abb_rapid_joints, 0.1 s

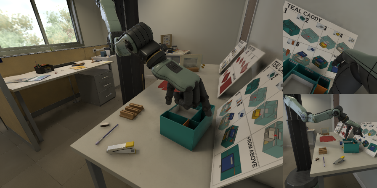R joints -53 43 56 26 -65 -25, 441 668 935, -16 11 -98, 22 97 8, 83, tips 20 -13 147, 20 125 148, 8 52 90, -13 48 80. Torso joints 686. Base. Camera 820 756 1154, -75 -52 -41, -55 84 -7
MoveAbsJ [-53.0,43.2,55.7,26.4,-65.1,-25.0], vmax, fine, tool0;
g_MoveTo 82.7;
Set_thumb [19.8,-13.0,147.3];
Set_index [20.0,125.1,148.3];
Set_middle [7.6,52.5,89.9];
Set_ring [-13.4,48.3,79.6];
Set_torso [686.5];
Set_base [0.0,0.0,0.0];

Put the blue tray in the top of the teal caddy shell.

MoveAbsJ [-53.6,39.7,61.9,24.7,-65.8,-20.1], vmax, fine, tool0;
g_MoveTo 79.5;
Set_thumb [19.8,-9.9,148.3];
Set_index [20.0,122.1,149.4];
Set_middle [7.6,52.7,89.6];
Set_ring [-13.4,48.3,79.7];
